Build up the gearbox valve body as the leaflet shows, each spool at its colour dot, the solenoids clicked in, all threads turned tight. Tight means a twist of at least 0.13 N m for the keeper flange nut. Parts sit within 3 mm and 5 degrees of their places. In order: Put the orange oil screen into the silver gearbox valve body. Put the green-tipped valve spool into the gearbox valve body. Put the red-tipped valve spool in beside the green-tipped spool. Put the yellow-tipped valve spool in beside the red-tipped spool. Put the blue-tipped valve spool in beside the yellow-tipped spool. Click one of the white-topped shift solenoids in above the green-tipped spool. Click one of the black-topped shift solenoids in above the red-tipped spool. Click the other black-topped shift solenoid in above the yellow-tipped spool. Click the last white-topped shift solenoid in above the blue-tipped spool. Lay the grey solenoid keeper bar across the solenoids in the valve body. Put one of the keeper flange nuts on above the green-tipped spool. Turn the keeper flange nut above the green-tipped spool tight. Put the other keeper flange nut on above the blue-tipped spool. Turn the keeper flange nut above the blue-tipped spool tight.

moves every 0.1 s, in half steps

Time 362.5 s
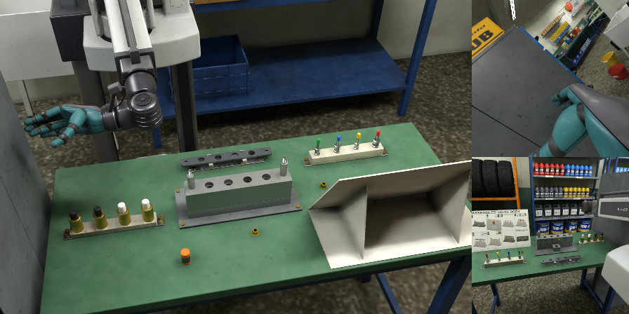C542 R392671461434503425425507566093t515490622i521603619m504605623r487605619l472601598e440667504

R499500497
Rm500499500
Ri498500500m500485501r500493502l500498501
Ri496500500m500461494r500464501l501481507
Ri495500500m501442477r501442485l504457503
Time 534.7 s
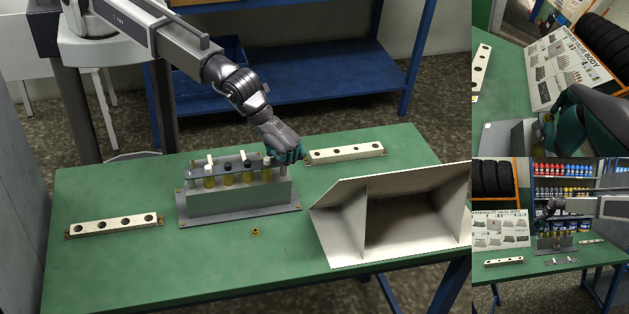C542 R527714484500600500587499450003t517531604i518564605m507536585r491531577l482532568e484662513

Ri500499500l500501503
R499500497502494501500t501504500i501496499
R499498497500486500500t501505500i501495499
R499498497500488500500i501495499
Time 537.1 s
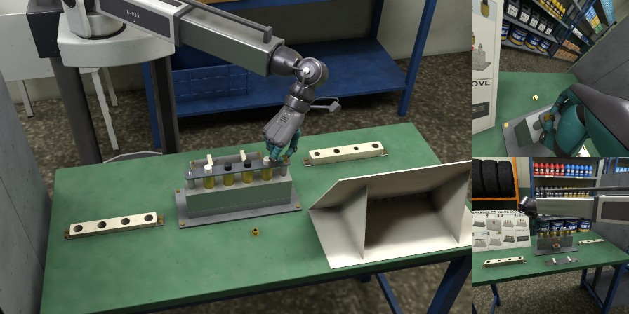C542 R527715485500600500436500423000t518534604i518562605m507532572r492528566l483531557e523662522

R497500496499390502500t500499500
R497498496500382500500t500497500i500502500
R496498495498382499500t500496500i500502500
R497498494496384498500t499497500
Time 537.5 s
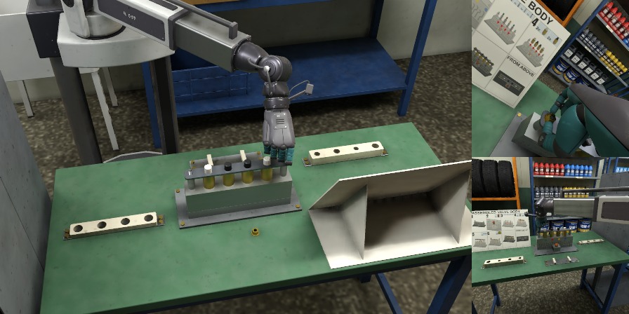C542 R527715485499600501518501402002t518530604i518564605m507532572r492528566l483531557e502662527

R497498494499388497500t499500500m500501506r500500503l500500505
R499498493499390497500m500502509r500500505
R499498493499394497500m500503509r499502508l500501509
R499498493499426497500m500503508r499502506l500501505
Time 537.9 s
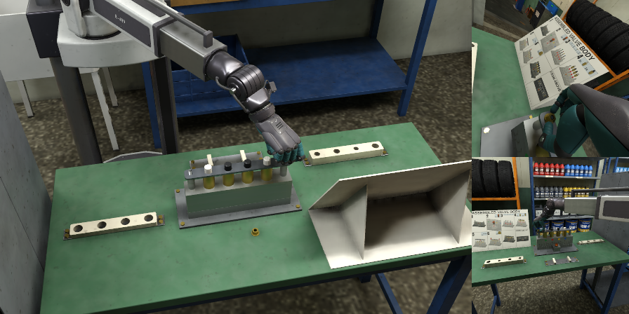C542 R527715484499600500583501444003t517531604i518565605m507534581r492529573l483531564e486662516

R498496495500468496500m500501503r499502505
Rm500501503r500501503l500500502
Rm499501503l499501505
Ri500499499r500501502
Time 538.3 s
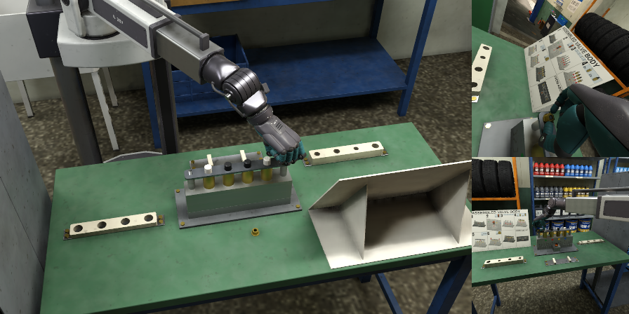C542 R527714484500600500587500450004t517531604i518565605m506536586r491531577l482532568e484662513

R499500497500496500500t500504500i500496499l500501504
R499500497500488500500t500505500i500495499
R499500497500488500500i500495499
R499498497500496500500t501498499i501495499
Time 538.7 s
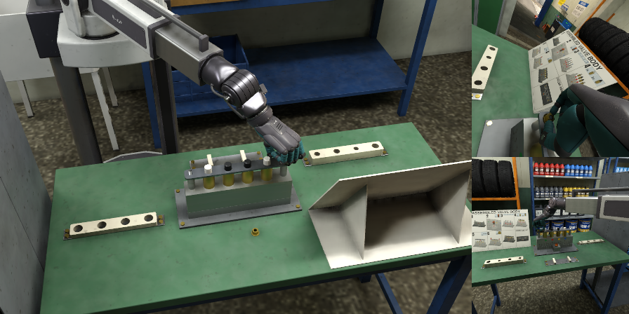C542 R527714484500600500590499456000t517534605i518561605m506536587r491532579l482532570e484662511

R496500498502524501500t501500498i501498499r500499499
R496500500503558499500t501505496i501495497m501499497r500499496l501500498
R496500503501584498500t500510495i501492495m501498496l501499496
R496500503500600500500t501509496m500498496r500499496l502499496
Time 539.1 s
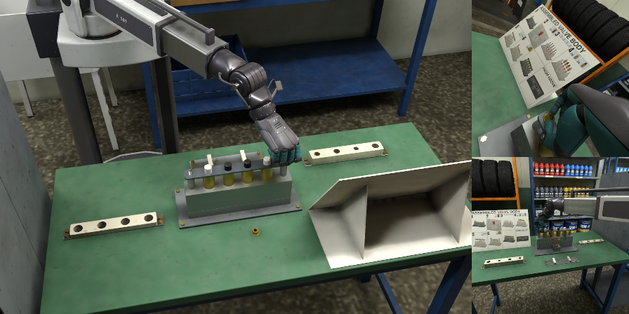C542 R527715484500600501560501420000t518534603i519560604m507535584r491531576l482531567e487662519

R498500504500608500500t501510496i502490495m500498496r500499496l502499496
R499500502500614500500t501509496i502490494m500498496r500499496l502500496
R499500502500618500500m500499496r500499496l501499496
R499500502499620502500m500499496r500499496l501499496
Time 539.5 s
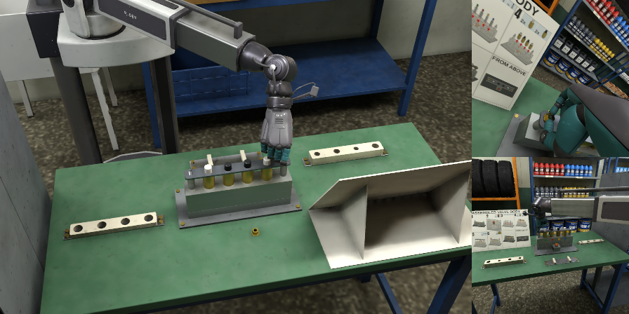C542 R526715485501600501478502402000t518535604i519560604m507533579r492530572l484530562e505662527

R501500503499620502500m500499496r500499496l500499496
R502502501499620502500m500499496r500499496
R500500500501592503500m500499496r500499496
R500500500501546503500m500499496r500499496l500501499
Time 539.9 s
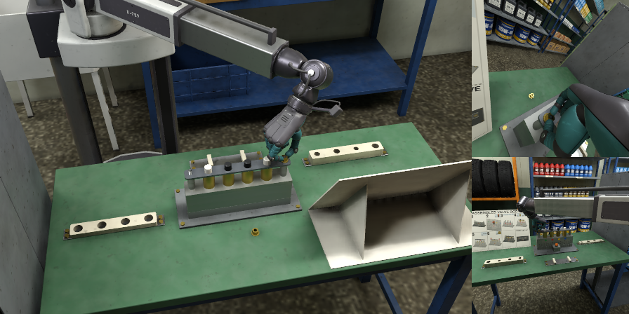C542 R527714486501600500418500442000t518535604i519560604m507532574r492528568l484530559e526662520

hold
Rm500500497r500500496l500501499
hold
R499500497500504500500t500504498i501495498m500501500r500500499
R499500497500512500500t500499500i500499500m500500501r500500501
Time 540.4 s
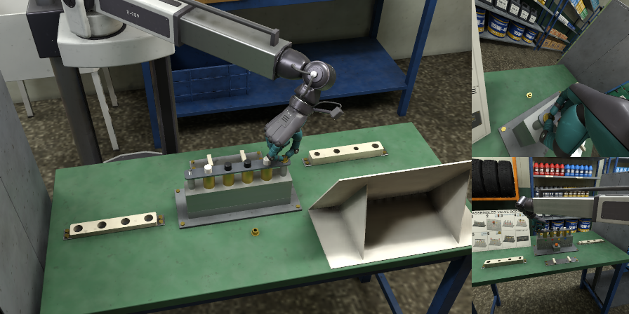C542 R527714486500600500416500445000t518535604i519560604m507532571r492528565l483531557e527662519

R499500497500494500500i500501500
R497500496500454500500r500500501
R496500498499418502500t500499500i500501500
R497500496499396502500t500498500
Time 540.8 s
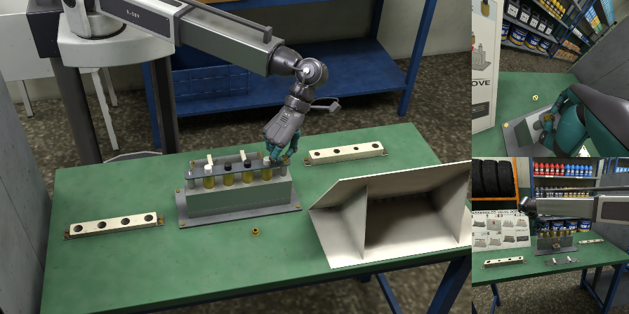C542 R527715485500600500436500423000t518533604i518562605m507532572r492528567l483531557e521662523

R497500496500386500500t500496501i500502500
R496498495498382499500t500497500
R497498494498382499500
R498498495498384499500t500501499m500501504r500500503l500500502
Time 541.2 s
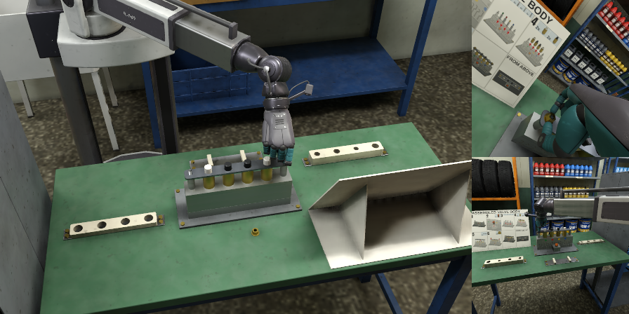C542 R527715485499600501518501402002t518530604i518564605m507531572r492528567l483531557e499662526

R498496495499390497500m500502509l500499506
R499496493499392497500m500502509r499502508l499500508
R499498493499406497500m500503508l499501506
R499498493500446496500t499500500r500502505l500501505
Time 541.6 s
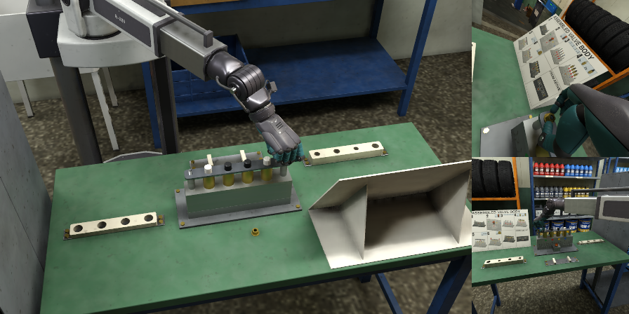C542 R527715484498600500582501443002t518531604i518564605m507534582r491529574l482531564e486662515

Rm500501503r500501503l500501506
R498498499501498498500m499501503r500501502l500501505
R498498499l500501502
R499498497500498500500t500502500i500498500m500501502l500501502
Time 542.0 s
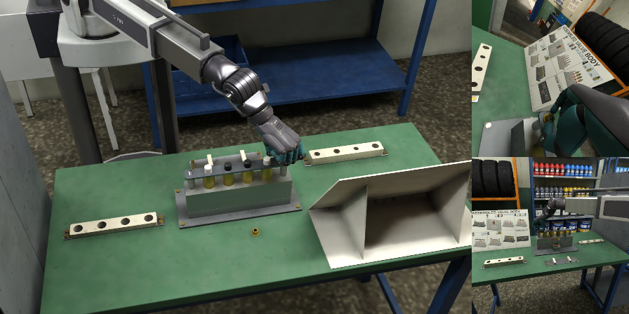C542 R527715484500600500587500450003t517531604i518564605m506535586r491531578l482532569e484662513

R499500497500490500500t500505500i500495499m500501501
R499500497500486500500
Rt500499500i500495499
R497500496501508498500t500500499i500498499
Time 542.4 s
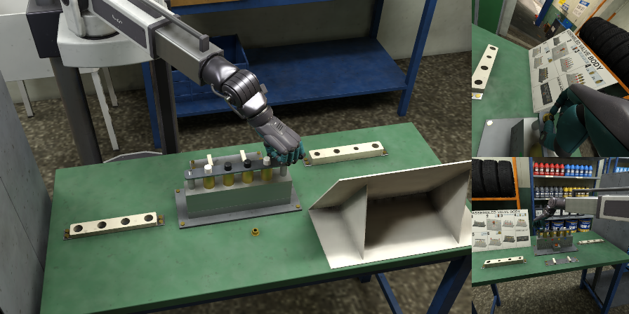C542 R527715484500600500590500456000t517533604i519560604m506536586r491531578l482532570e484662511

R496500498501542498500t501505497i501495497m500499497r500499497l501500498
R495500502500572500500t501510495i502492495m500498496r500499496l501499496
R496498503500592500500m500498496r500499496
R498498504501604498500t501510496i502490495m500498496r500499496l501499496
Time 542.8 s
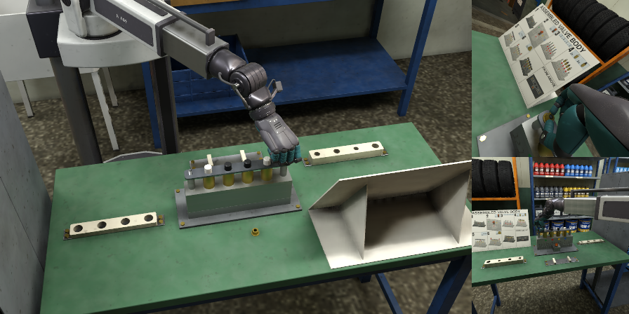C542 R527715484500600501560501420000t518534604i519560604m506534583r491530575l483531566e489662521

R500500504501612498500m500498496r500499496l502500496
R501500503500616500500m500499496r500499496
R501500503499618502500i501490494m500499496r500499496l501500496
R502500501499620502500t502509495m501499496r500499496l500499496
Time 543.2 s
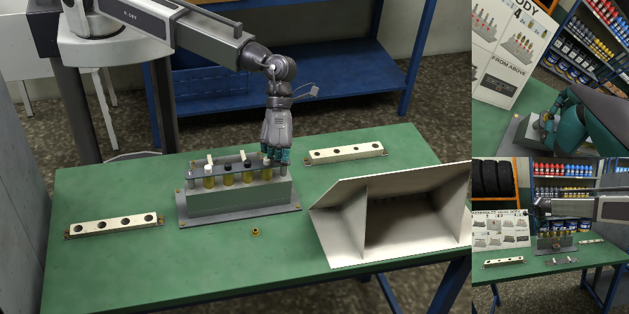C542 R526715485501600501478501402000t517535604i519560604m506533578r492529571l484531562e508662527

R502502501499620502500m501499496r500499496
R503502499501610503500m500499496r500499496l500500498
R501500498501570503500m500500496r500500496l500501498
hold
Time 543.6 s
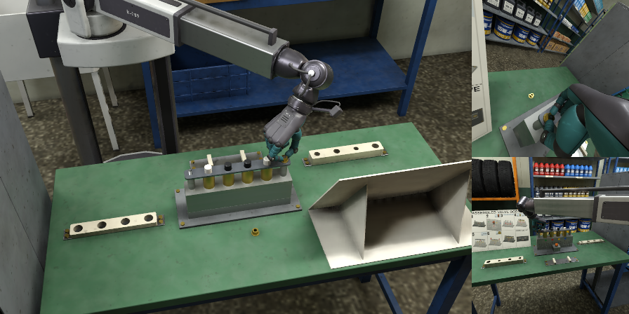C542 R527715486501600499418500443000t517535604i519560604m507532573r492528567l483531558e526662519

hold
Rm500501498r500500497
R499500497502502501500t501507496i502493496m500500498r500500498
R499502497500508500500t500502499i500497499m500499500r500500499
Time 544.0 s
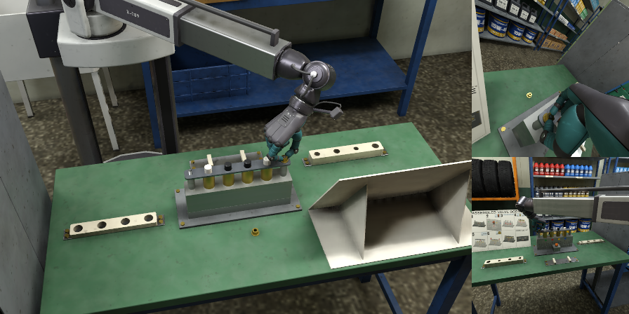C542 R527715486500600500416500445000t517535604i519560604m507532570r492528565l483531556e527662519

R499502497500508500500t500499500i500501500m500499501r500500501
R499500497502476501500
R497500496502436501500t500499500
R496500495500406500500t500498500i500501500
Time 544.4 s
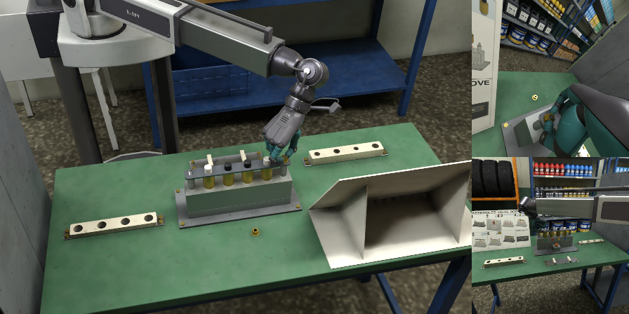C542 R527715485500600501436500423000t517533605i519562605m507532571r492528566l483531557e523662522

R497500496498388499500t500496500i499503500
R497498496498382499500
R497498496498382499500
R498498495498386499500t500501500m500501504r500500503l500500502
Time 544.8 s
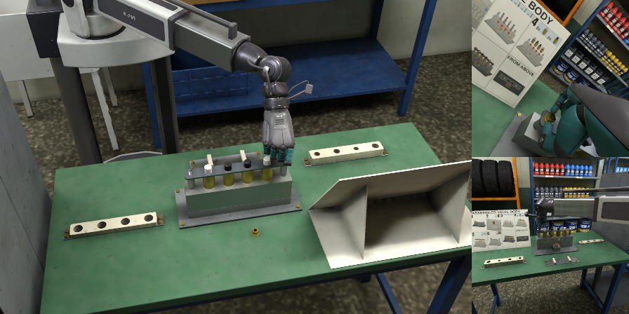C542 R527715485499600501518501402003t517530604i518564605m507532572r492528566l483531557e502662527

R497498494498388499500m499502509r500500505l500499506
R497498492499390497500m499502509r500502508l499500506
R499498493499396497500m500502505r500501504l499500506
R499498493499424497500m500501503r499502506l499501507
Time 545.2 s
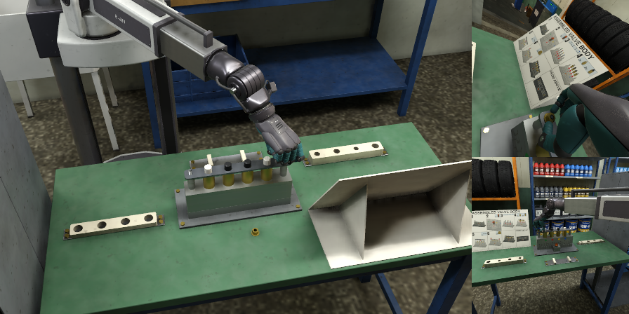C542 R527715484498600500582501443003t517531604i518565605m507534580r492529573l482531564e486662516

R498498495500466496500m500501503r499502504l500502507
R499498497m500501503l500501506
Rm500501503r500501501l500501502
Ri500499500m500502504l500500502
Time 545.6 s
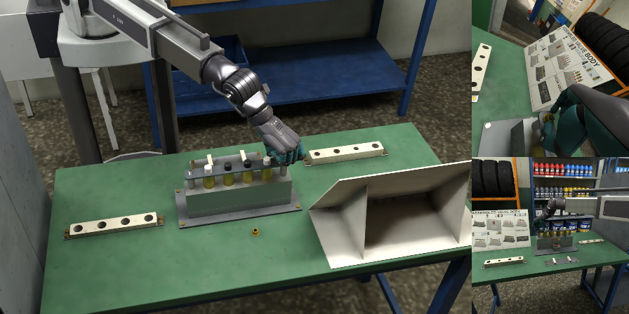C542 R527715484500600500587500450003t517531604i518565605m507535584r491532578l482532569e484662513

R498500499500494500500t500504499i501496499
R498500499500488500500t500505499i501495499
R499500497500488500500t500504500i501495499
Rt500498500i500498500
